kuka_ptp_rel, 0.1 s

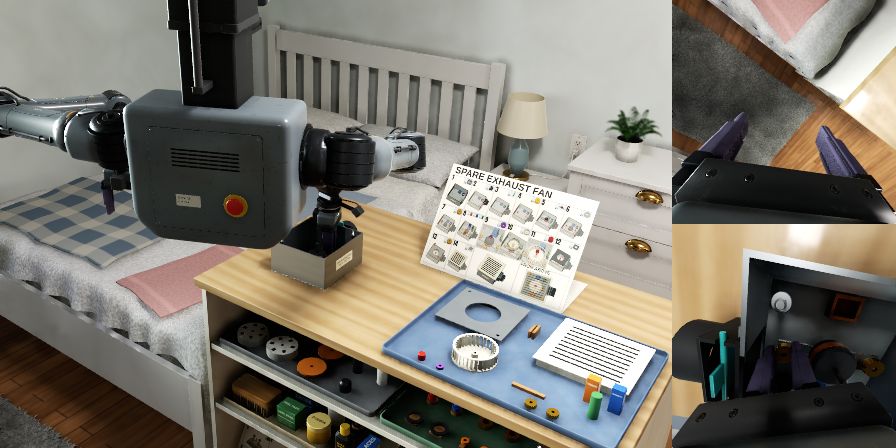R joints 75 19 -98 74 -74 -11 56, 525 -110 36, 2 -1 -100, -100 3 -2, 22. L joints 104 83 -111 128 -83 -3 -46, 331 401 181, 1 0 -100, 0 -100 0, 94. Torso joints 492. Base. Camera -1273 -488 1004, 88 18 -44, 20 -98 2

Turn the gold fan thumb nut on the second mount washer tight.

R: PTP_REL {A1 -0.15, A2 -0.14, A3 0.21, A4 -0.41, A5 -0.18, A6 0.04, A7 10.83}
R: GRIP(0.0)
L: PTP_REL {A1 -0.06, A2 -0.02, A3 -0.04, A4 -0.04, A5 0.08, A6 -0.06, A7 -0.02}
